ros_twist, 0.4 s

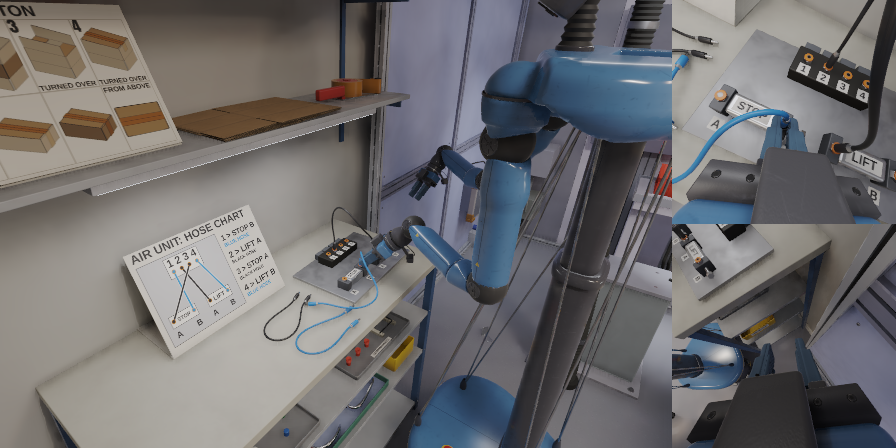R 570 -389 118, 26 59 -77, 91 -40 0, 32. L 485 132 68, 66 21 -72, 31 -95 1, 11. Base. Camera -152 1123 810, 54 -71 -45, -79 -61 0

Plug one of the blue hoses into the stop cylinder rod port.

right_twist: {linear: {x: 0.000, y: 0.000, z: 0.000}, angular: {x: 0.00, y: 0.00, z: 0.00}}
right_gripper: {position: 0.032}
left_twist: {linear: {x: 0.000, y: 0.000, z: 0.022}, angular: {x: 0.00, y: 0.00, z: 0.00}}
left_gripper: {position: 0.000}
cmd_vel: {linear: {x: 0.000, y: 0.000}, angular: {z: 0.000}}
